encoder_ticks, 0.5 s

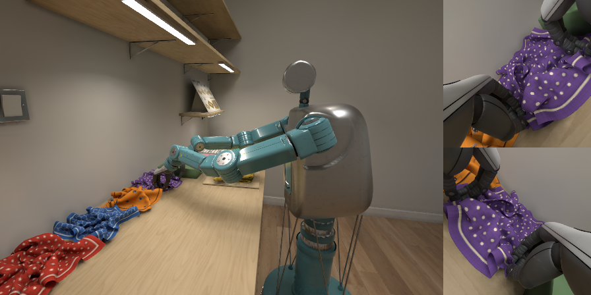R joints 75 9 -60 56 33 -61 35, 712 -77 793, 3 0 -100, 99 14 3, 0, tips 16 42 122, 21 56 124, 4 58 123. L joints 76 6 -57 50 33 -58 29, 723 77 793, 4 0 -100, -98 17 -4, 0, tips 16 -42 122, 21 -56 124, 4 -57 124. Torso joints 210. Base. Camera 248 975 1220, 20 -95 -22, -98 -21 1
2906,2148,1367,2682,2419,1356,2447,0,16,42,122,21,56,124,4,58,123,2910,2119,1404,2616,2420,1384,2378,0,16,-42,122,21,-56,124,4,-57,124,210,0,0,2048

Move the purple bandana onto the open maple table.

2909,2168,1374,2737,2423,1312,2459,0,16,47,120,21,51,122,4,56,123,2911,2139,1409,2676,2420,1338,2393,0,17,-47,121,21,-51,123,4,-54,124,210,0,0,2048
